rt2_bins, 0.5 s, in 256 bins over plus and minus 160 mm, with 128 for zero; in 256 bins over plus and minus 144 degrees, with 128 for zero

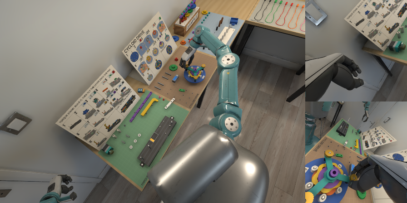R 442 -607 93, 0 0 -100, 43 90 0, 18, tips 15 30 125, 24 63 126, 6 63 125. L 571 318 143, -1 0 -100, -95 30 1, 16, tips 15 -31 125, 24 -63 126, 7 -63 126. Base. Camera 156 47 916, 36 -33 -87, -83 -55 -13

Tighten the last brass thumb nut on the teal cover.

0 127 128 128 128 128 99 248 128 128 128 128 127 127 128 128 128 128 128 128 128 128 128 212 128 128 128 128 128 128 128 128 128 128 128 128
